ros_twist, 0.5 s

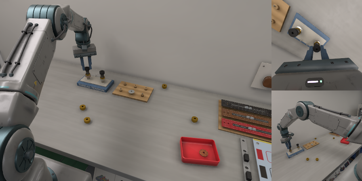R 711 216 919, 0 -1 -100, -66 75 0, 24. Base. Camera -73 -326 1435, 77 26 -58, 33 -94 3

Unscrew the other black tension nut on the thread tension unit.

twist: {linear: {x: -0.001, y: 0.002, z: 0.000}, angular: {x: 0.01, y: 0.02, z: 1.97}}
gripper: {position: 0.018}
cmd_vel: {linear: {x: 0.000, y: 0.000}, angular: {z: 0.000}}
